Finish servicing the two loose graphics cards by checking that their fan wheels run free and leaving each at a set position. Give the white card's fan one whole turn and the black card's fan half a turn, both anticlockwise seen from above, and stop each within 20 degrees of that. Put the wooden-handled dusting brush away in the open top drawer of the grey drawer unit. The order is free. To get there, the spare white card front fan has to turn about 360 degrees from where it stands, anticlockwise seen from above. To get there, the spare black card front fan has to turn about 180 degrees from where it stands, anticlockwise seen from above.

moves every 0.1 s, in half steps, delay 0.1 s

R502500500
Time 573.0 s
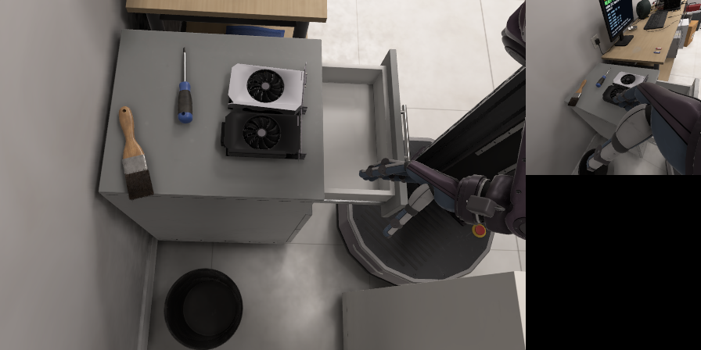C573 R553653288428561467478524594080t513490603i518589604m503590605r489590602l476588586e577572319

Rt506503501i500503499m500501500
Rt531522501i501508497m500508499r500503499
Rt549548489i503521488m500521494r499511496l498504498
Rt543569472i504526481m500528489r497523487l495508494
Rt510575460i504523481m500525486r496526483l492513488
Rt488554469m500518487l492512488
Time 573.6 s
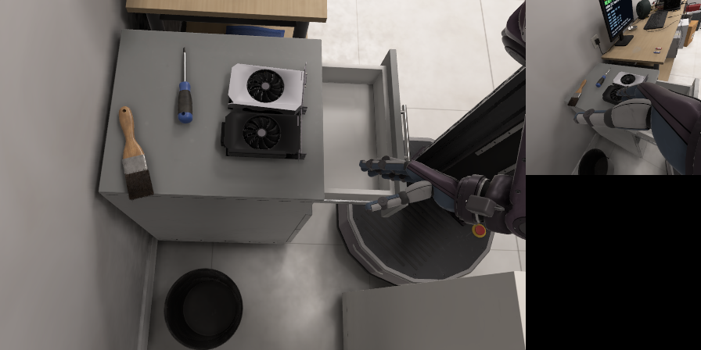C573 R553653288428561467478524594064t562532595i520607594m503610600r488602598l475590584e576572319

Ri501506493m500510491
Rt488510496r499504496
Rt493504498i500502498m500499501r501500500l500500499
Ri498490509m500486511r502487511l503493506
Ri497485512m500482514r503482514l504492507
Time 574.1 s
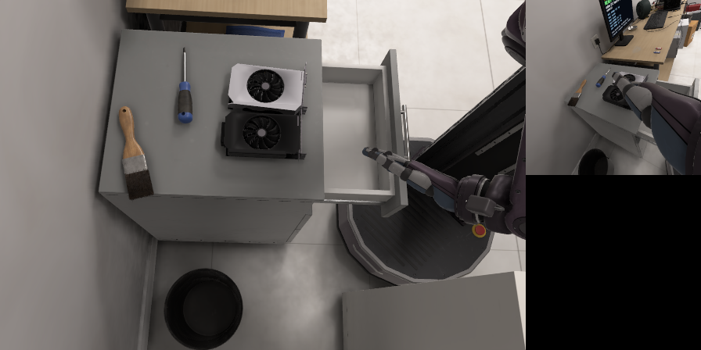C573 R553653288428561467478524594024t549586563i522618585m503627587r485621583l467600576e576572319

Rm500483511r502483512
Ri498489508m500487506r501490506l501499501
Rm500491503
Rm500494502
hold
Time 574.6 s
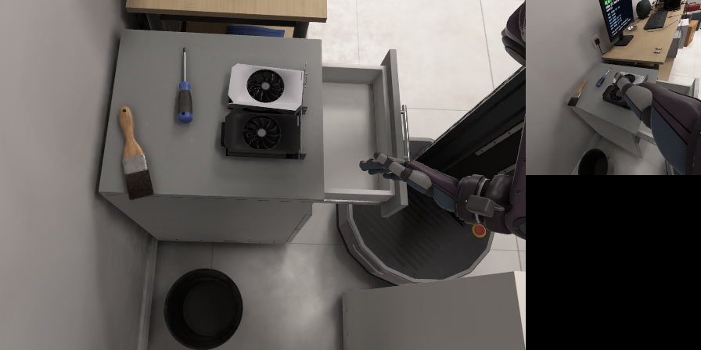C573 R553653288428561467478524594003t547587562i519600599m503604602r488600599l472591584e576572319

hold
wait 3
R504498497
hold
hold
hold
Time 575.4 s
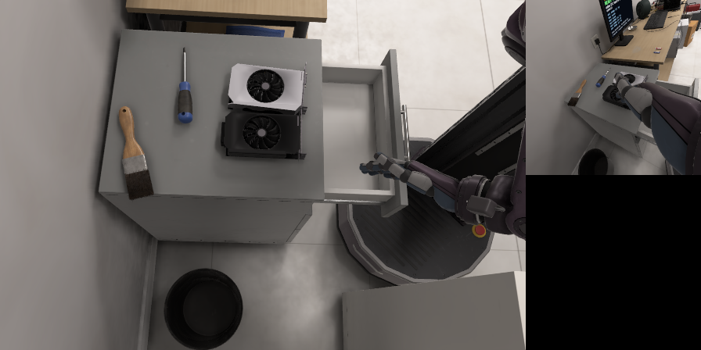C573 R553653288428562467478524594000t547587562i519599600m503601603r488600599l471592583e577572319

hold
R504504497495504495500
R505516491488514483500
R506532483475528467500
R504546471463542450500
R503552459449558436500
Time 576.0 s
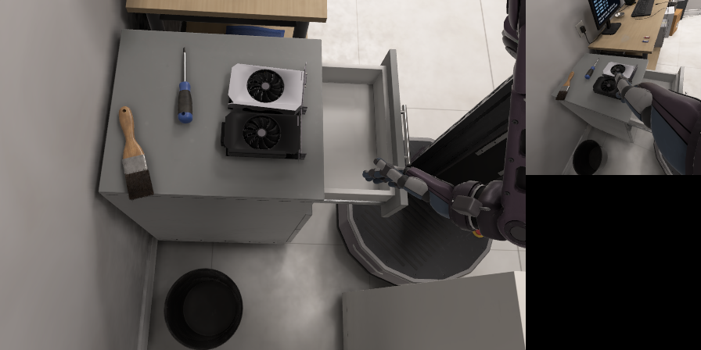C573 R554657286434568469493536593000t547587562i519599600m503601603r488600599l471592583e573574320

R495550444437574424500e405564561
R479538430428588415500e403578576
R449522424422600414500e405592589
R408508432418612418500e415602600
R362498452421622424500e430606608
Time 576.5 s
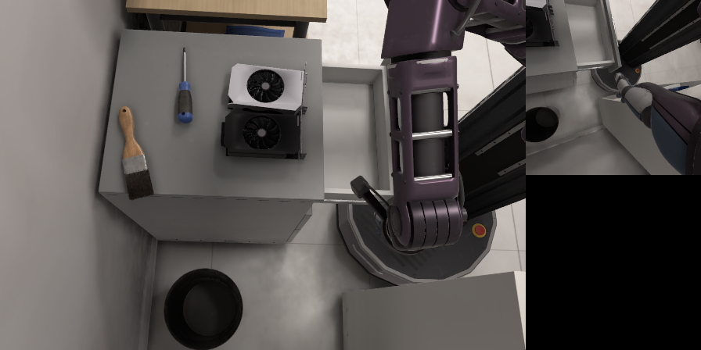C573 R549667271461584462575553539000t547587562i519599600m503601603r488600599l471592583e551590334

R321494486424626433500e446606612
R296498527432622445500e465600612
R293504568442614457500e482586605
R311510594453602468500e494570592
R346512599467584476500
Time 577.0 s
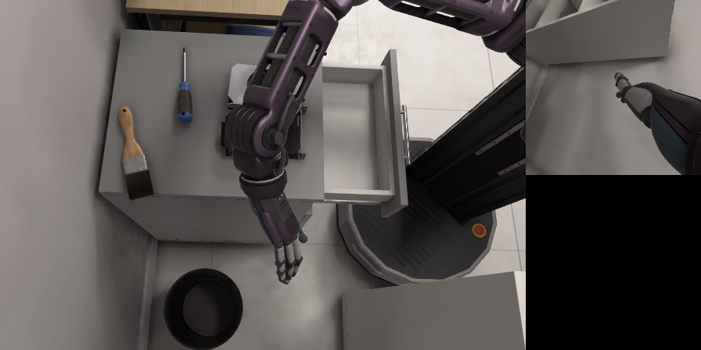C573 R505667274458579454577503436000t547587562i519599600m503601603r488600599l471592583e539613359

R394512583478560485500
R442506550487534494500
R481502521
hold
hold
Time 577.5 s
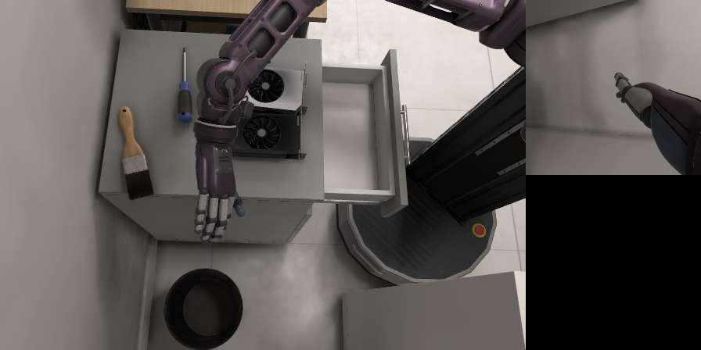C573 R486669289450577460548486413000t547587562i519599600m503601603r488600599l471592583e540621370

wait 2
R501496496
R499492490494502501500
R497484478488508500500
R492476467480514501500
R486468459472518502500
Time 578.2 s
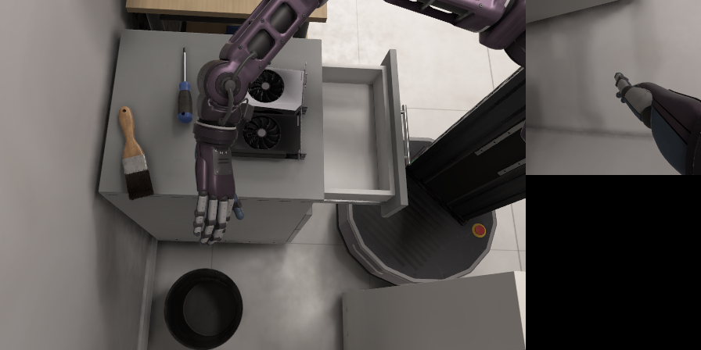C573 R485668287449575458547483413000t547587562i519599600m503601603r488600599l471592583e540622370

R480460456464524501500
R474452457459532497500
R465448466457538494500
R457448480455546492500
R451454496456552486500
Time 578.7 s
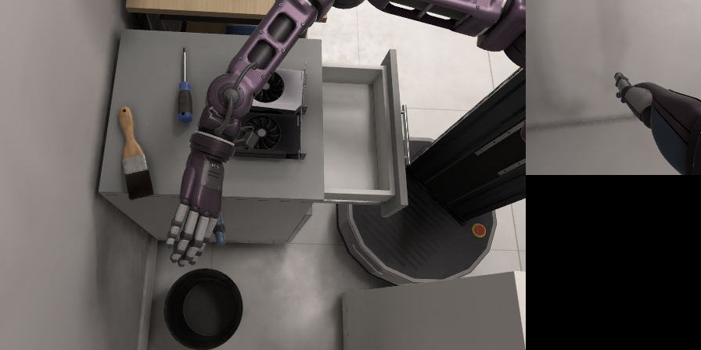C573 R479658277440563451527458413000t547587562i519599600m503601603r488600599l471592583e539627369

R446462517457558482500
R443472540462562475500
R443490560465566468500e506548511
R450506575471566462500e508548513
R459528588478564457500e510552515
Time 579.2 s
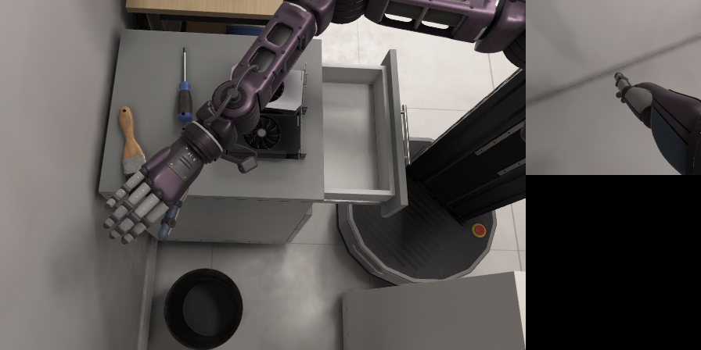C573 R465650282430560462478431431000t547587562i519599600m503601603r488600599l471592583e539637370

R471540597483560452500e513544518
R487550599487554449500e513540520
R501556597491550449500e515536522
R514556591493542450500e515532522
R523552584496536452500e513524520
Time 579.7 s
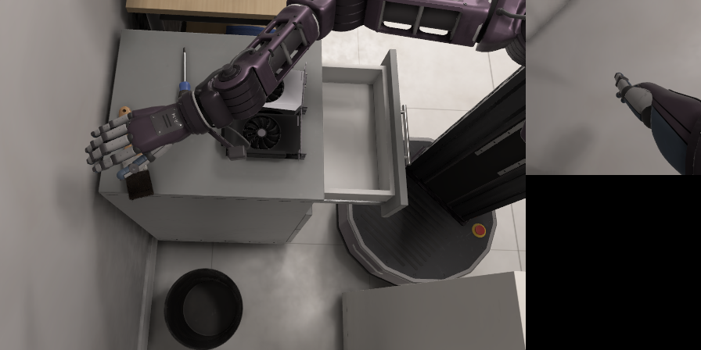C573 R459661305445582484426443464000t547587562i519599600m503601603r488600599l471592583e542647374

R528546573498528456500e513520520
R531538562501522462500e510516517
R529530549502516469500e510516513
R525520537501512476500e507512509
R519512524500508484500e505508505
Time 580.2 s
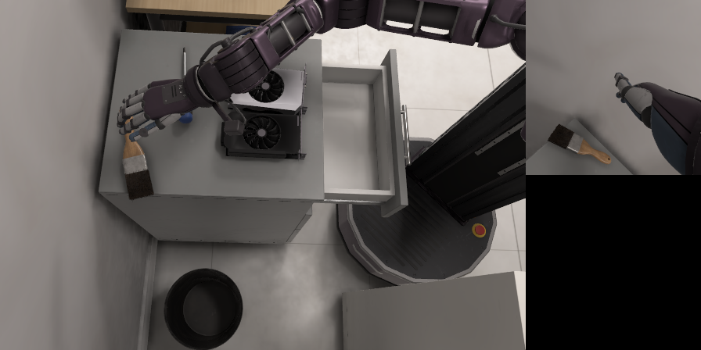C573 R466672323474596491405472484000t547587562i519599600m503601603r488600599l471592583e545652379

R512506513501504492500
hold
hold
hold
hold
R502504500e500506498
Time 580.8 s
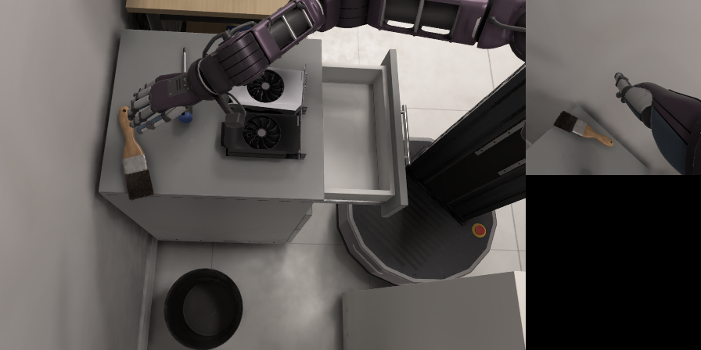C573 R469674326481598493403480488000t547587562i519599600m503601603r488600599l471592583e546653380

R502516500e500518500
R502530500e500532500
R502544498e500542500
R502552498e500546500
R502550498e500546500
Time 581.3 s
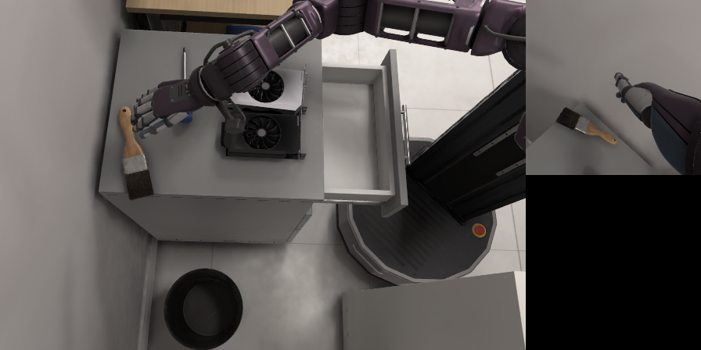C573 R469681326481598493403480488000t547587562i519599600m503601603r488600599l471592583e546658380

R502546500e500546500
R502542500e500544500
R502540500e500544500
R502542500e500544500
R502540500e500542500
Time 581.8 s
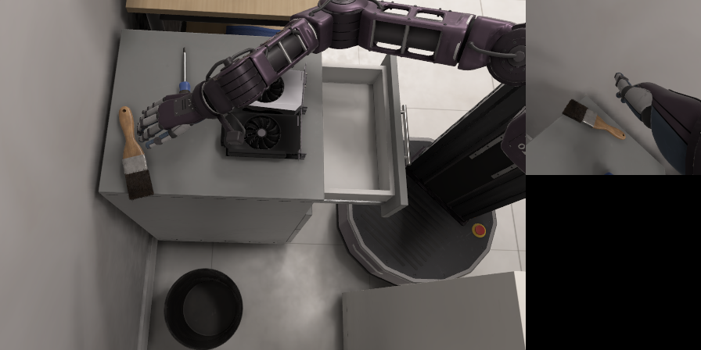C573 R469693326481598493403480488000t547587562i519599600m503601603r488600599l471592583e546669380

R502538500e500540500
R502538498e500540500
R502540498e500542500
R502542500e500542500
R502538500e500540500
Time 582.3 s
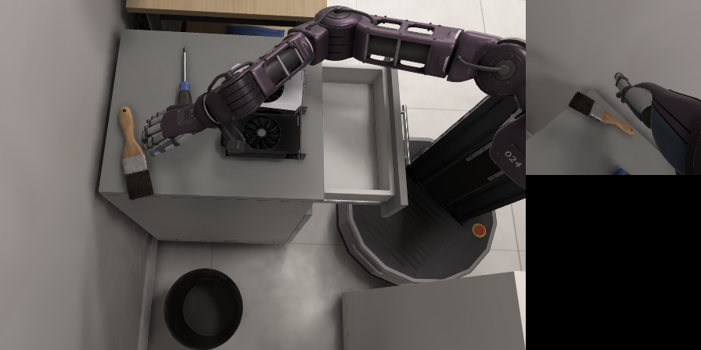C573 R469703326481598493403480488000t547587562i519599600m503601603r488600599l471592583e546679380

R504536499e500538500
R504534499e500538500
R502528500e498536500
R502516500e496526499
hold
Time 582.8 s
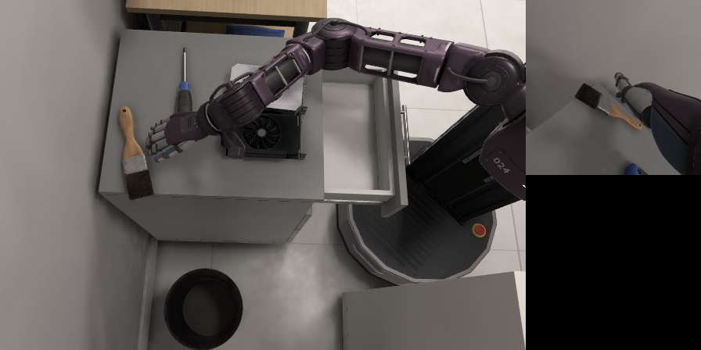C573 R469711326481598493403480488000t547587562i519599600m503601603r488600599l471592583e546689380

R502498500
hold
hold
hold
R494504497
R485508496
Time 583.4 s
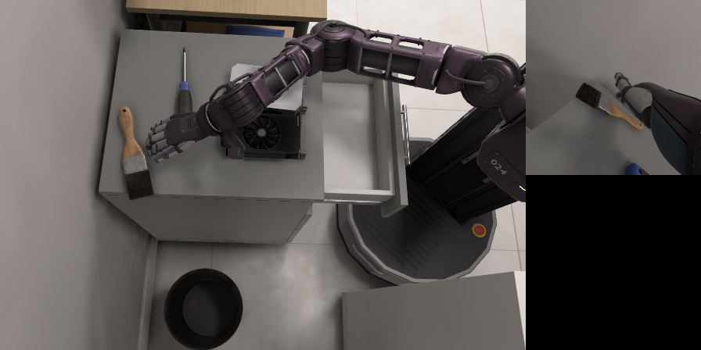C573 R469711326481598493403480488000t547587562i519599600m503601603r488600599l471592583e546690380

R475514493
R469518492
R462526491
R462532491500500500500
R471538494
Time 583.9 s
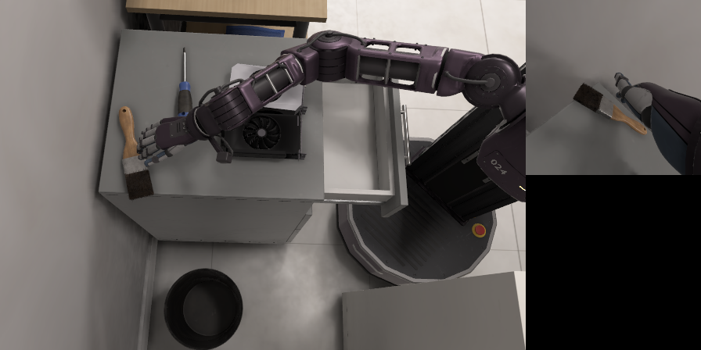C573 R462715325481598492403480488000t547587562i519599600m503601603r488600599l471592583e544692374

R483536496
R494530499
R498524498
R500518500
R502512500
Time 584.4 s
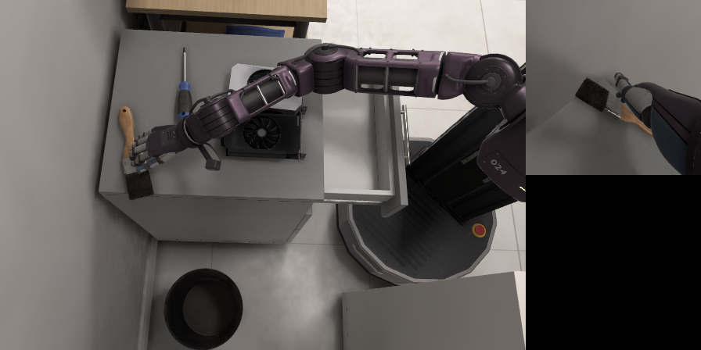C573 R458723324481598492403480488000t547587562i519599600m503601603r488600599l471592583e544695369

hold
hold
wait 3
R502502500
R502506500
R502510500
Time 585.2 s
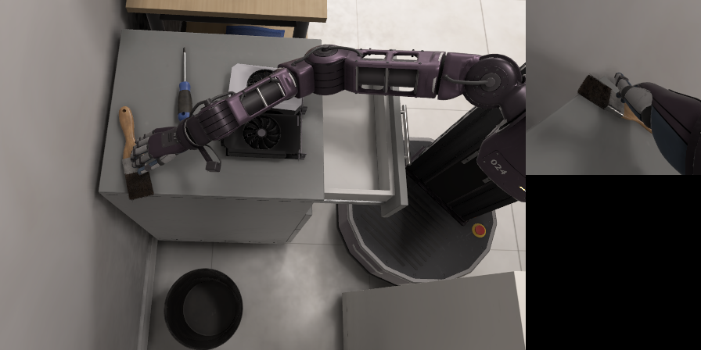C573 R458725324481598492403480488000t547587562i519599600m503601603r488600599l471592583e544695369

R502510500
R502512500
R502512500
R502498500m500499500
Rm500497501
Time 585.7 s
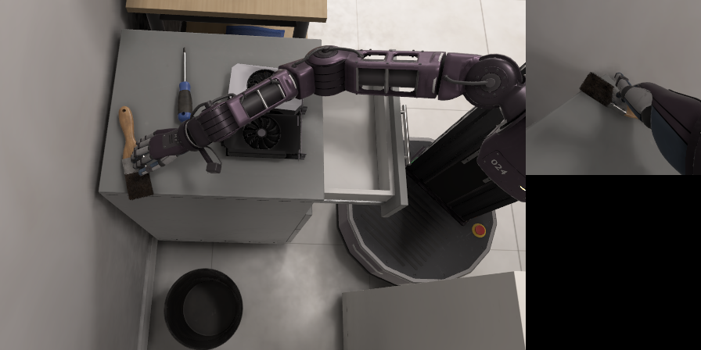C573 R458727324480598492403479488001t547587562i519599600m503603603r488600599l471592583e544696369

Rm500494501
Rm500494502
hold
hold
Rm501498502
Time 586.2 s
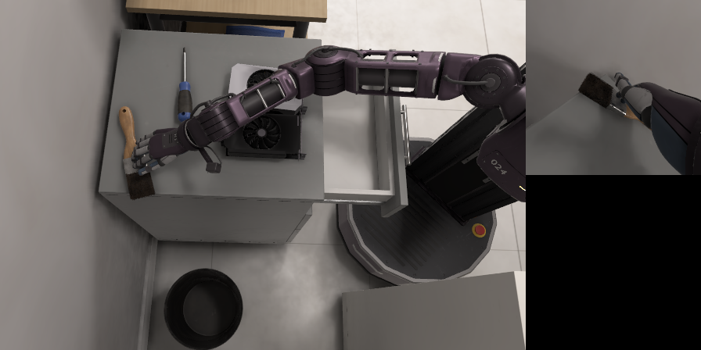C573 R458726324481598492403480488000t547587562i519599600m503599603r488600599l471592583e544696369

Rm501500501
R502502500m501501501
R504504499m500502500
R508504499m499502499
R514502498m499500499
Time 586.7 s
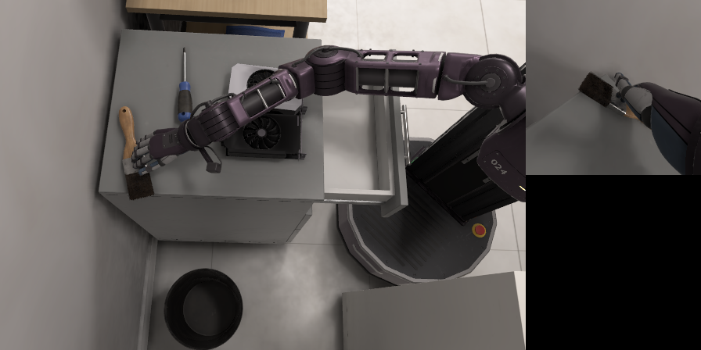C573 R458727324481598492403480488001t547587562i519599600m504602604r488600599l471592583e544696369

R520500497m499497499
R526500497m499494500
R534502495m499491501
R538502495m500491503
R540504495m501492505
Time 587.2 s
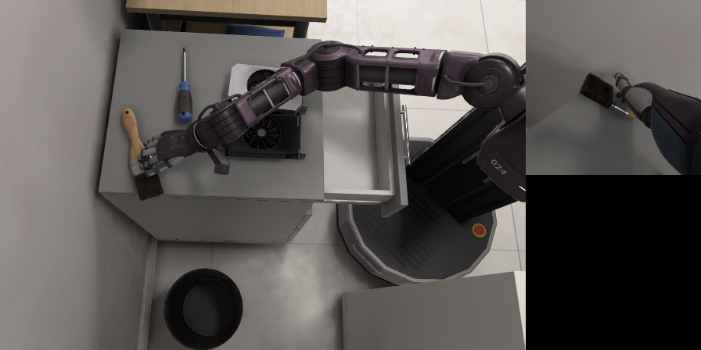C573 R462727323480598492403480488000t547587562i519599600m502601601r488600599l471592583e546697373

R540506495m502493506
R540506495m503492506
R538506495m503492505
R534506495m502490504
R526506497m500489503
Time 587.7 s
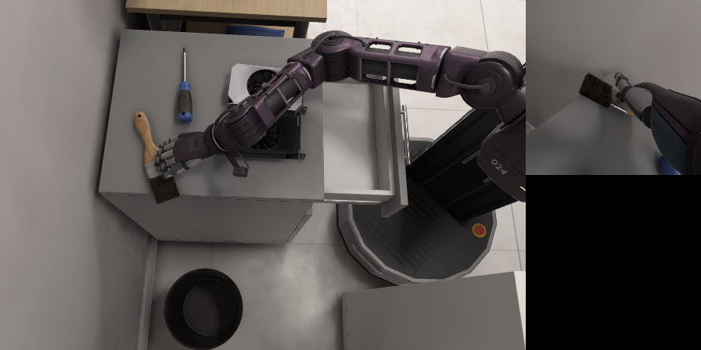C573 R471727323479598492403478488001t547587562i519599600m505602604r488600599l471592583e548697379

R520506497m497493501
R516506496m495497499
R512506496m494499497
R508504499m495498498
Rm497495500
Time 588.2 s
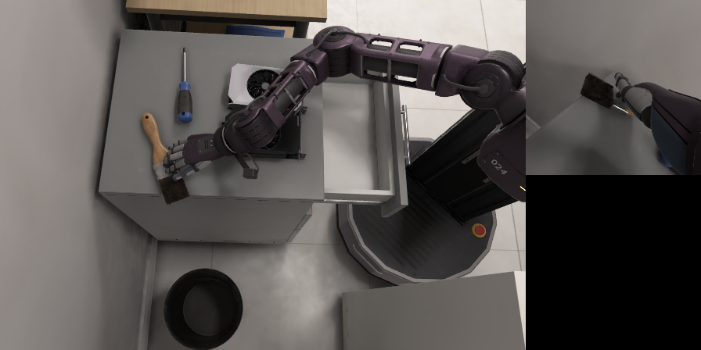C573 R476727322480598492403479488001t547587562i519599600m502603602r488600599l471592583e549697381

Rm501493503
Ri501500500m505492505
Rm508491507
Rm509491506
Rm508490506
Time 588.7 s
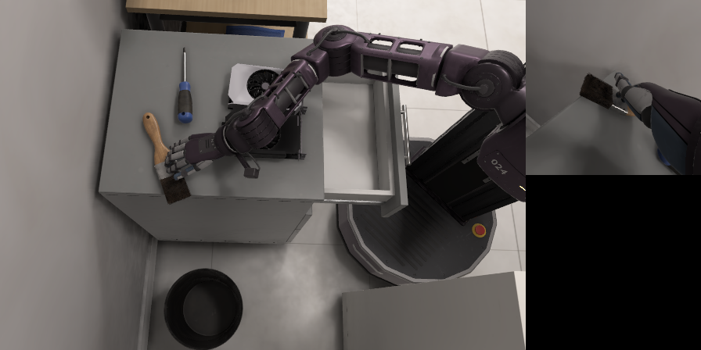C573 R476727322480598492403479488001t547587562i519599600m505602604r488600599l471592583e549697382

Ri499500500m504490504
Rm498490503
Ri499500500m492494500
R500498498500500500500m488499498
R500494500500500498500m486500496
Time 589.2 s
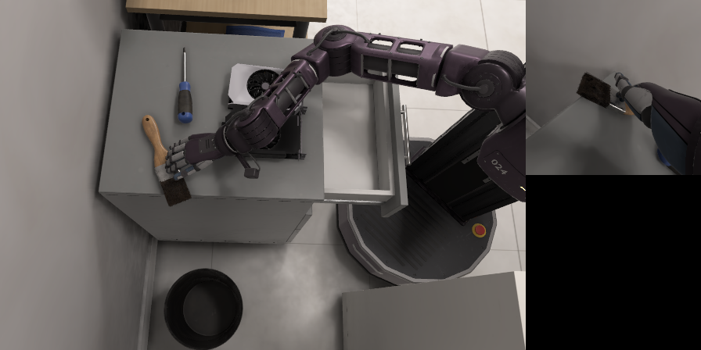C573 R476727322479598492403479488000t547587562i519599600m505601604r488600599l471592583e549697382

R500486500499500496500m488499496
R502472500495500495500m497501498
R502460500489498493500m505501501
R499462504479494491500m507501502
R497472506470492488500m506500502
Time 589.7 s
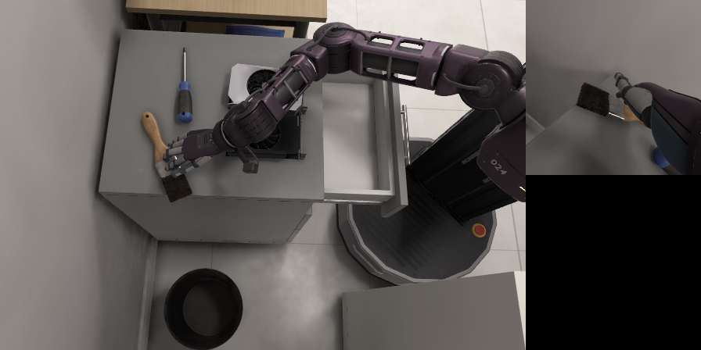C573 R476722322483598488402482488000t547587562i519599600m498601602r487600599l471592583e549695382

R495480509464490487500
R493482509462490487500
R493482511462490487500m501500500
R493484511464492487500
R493484509464492487500
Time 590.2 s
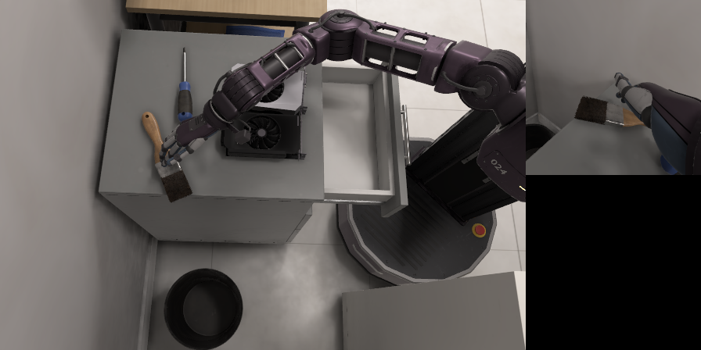C573 R475717323496591459402488484000t547587562i519599600m503601603r488600599l471592583e550692388

R491486509464492487500
R491486509464492487500
R491486511464492487500
R493486509468492488500
R493488507472492490500
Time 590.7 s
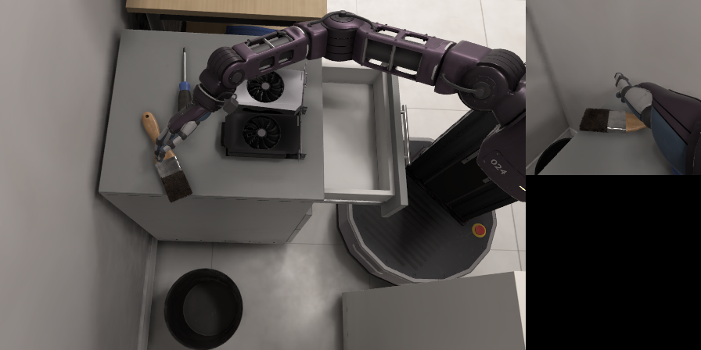C573 R473713325509575434402494480000t547587562i519599600m503601603r488600599l471592583e551693388

R495490505479494493500
R497492504483496494500
R499492504490498497500
R498494502494498497500
hold
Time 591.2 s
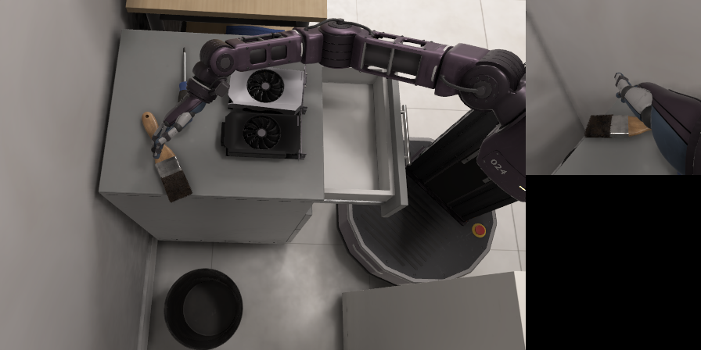C573 R472711326515564424403496477000t547587562i519599600m503601603r488600599l471592583e551696385

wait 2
Rt500500501
Rt512490506i499498501m500491502r500497501
Rt519467521i497495502m500465499r500478503l501489506
Rt507442534i495492503m501441477r502443488l504462506
Rt474425536i495493503m502448462r503440466l509444486
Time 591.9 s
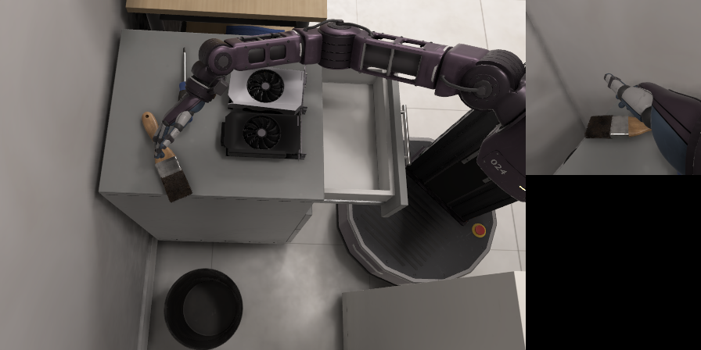C573 R471711326516563424403497477005t562569575i517595601m503577604r488585602l472585587e550696384

Rt453432522m502472465r503461458l509455465
Rm501493482r502488468l510480462
Rt478478498m500498494l505498479
Rt489491497m500500496l500500494
R500498498502500502500t494505500i500492502r500500498l501501498
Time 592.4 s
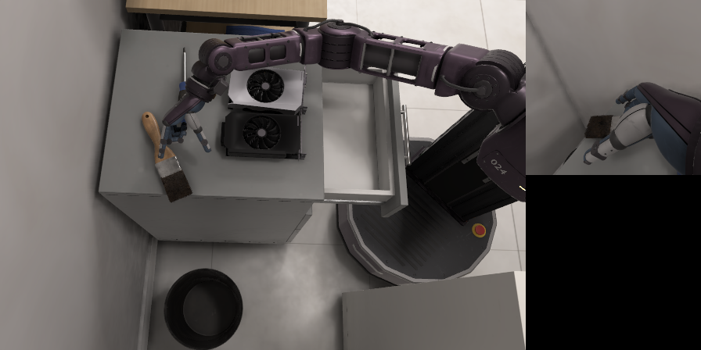C573 R471711326516563424403497477059t518492604i513590604m505536566r492533557l482532552e550696384

R489500495504500503500t496508501i500488502
R479502493511498507500t499508501i500492501m500500499
R468506488519496510500t500506500i500495500l500500499
R464510487528494512500t500510501i500492501m500500499r500500499
R464516485532492514500t500501500i500499500
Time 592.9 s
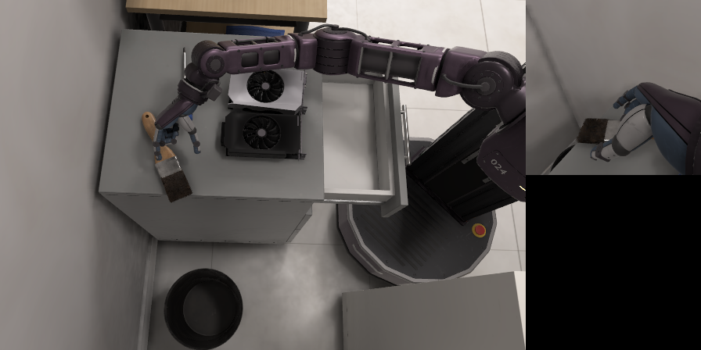C573 R466712325514570430403495475044t513501605i513578605m505537563r492533556l482533550e547695380

R468524486534492514500t500499500
R476530489530494514500i500503499
R485536492526496511500
R493536495515498508500
R498530498
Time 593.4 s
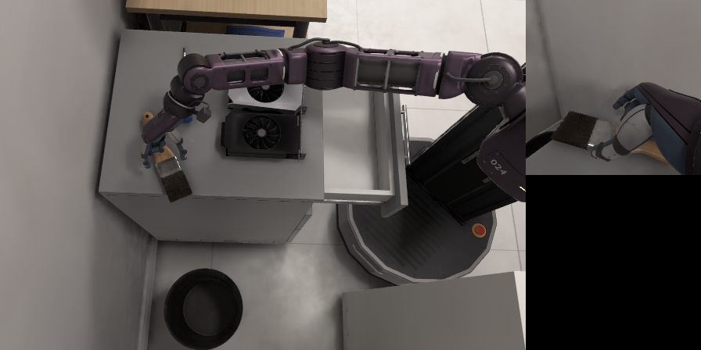C573 R460719323510586449406492468043t513501605i513577605m505537562r492533555l482533550e542691368

R502520500
R504512499
hold
hold
hold
